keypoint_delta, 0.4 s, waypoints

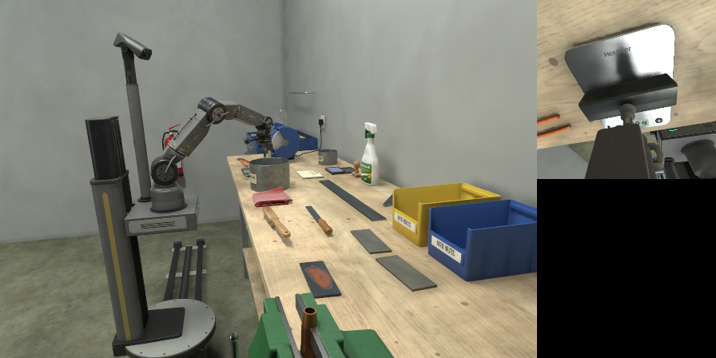R -33 358 1835, 0 100 0, 18 0 -98, 0. Base. Camera 425, -1 24 97, 100 4 0

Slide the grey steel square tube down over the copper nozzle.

R501507499499500500499500500 B500500500
